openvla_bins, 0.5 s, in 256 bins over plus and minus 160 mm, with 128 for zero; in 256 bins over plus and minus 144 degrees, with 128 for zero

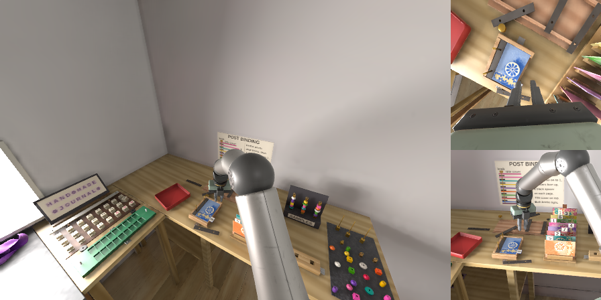R -36 263 809, -9 83 55, 99 3 11, 18. Base. Camera 736, 0 -89 -46

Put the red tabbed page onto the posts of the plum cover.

197 124 92 133 113 121 43 128 128 128
